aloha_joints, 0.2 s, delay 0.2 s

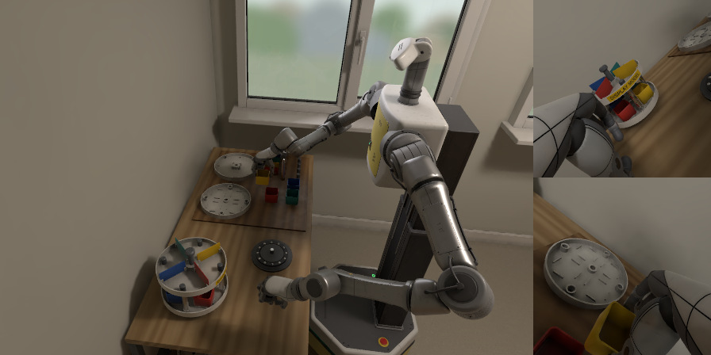R joints 19 45 -46 117 13 -73 60, 563 -239 116, -1 0 -100, 100 1 -1, 38, tips 12 11 134, 16 84 135, 7 47 74, -11 44 65. L joints -27 74 -13 121 26 -19 36, 441 476 151, 20 -5 -98, -94 27 -21, 12, tips 16 -31 122, 18 -72 124, 7 -47 80, -11 -43 71. Torso joints 807. Base. Camera 394 1145 1129, 9 -80 -59, -99 -12 2
[-0.466, 1.289, -0.226, 2.105, 0.462, -0.338, 0.633, 0.12, 0.016, -0.031, 0.122, 0.018, -0.072, 0.124, 0.007, -0.047, 0.080, -0.011, -0.043, 0.071, 0.323, 0.793, -0.806, 2.048, 0.228, -1.273, 1.053, 0.37, 0.012, 0.011, 0.134, 0.016, 0.084, 0.135, 0.007, 0.047, 0.074, -0.011, 0.044, 0.065, 0.807, 0.000, 0.000, 0.000]

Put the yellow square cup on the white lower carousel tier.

[-0.470, 1.288, -0.224, 2.106, 0.461, -0.335, 0.632, 0.11, 0.016, -0.030, 0.122, 0.018, -0.072, 0.124, 0.006, -0.048, 0.080, -0.011, -0.043, 0.071, 0.510, 0.610, -0.848, 1.788, 0.247, -1.269, 1.022, 0.22, 0.013, 0.026, 0.133, 0.018, 0.070, 0.133, 0.007, 0.047, 0.069, -0.011, 0.045, 0.061, 0.807, 0.000, 0.000, 0.000]
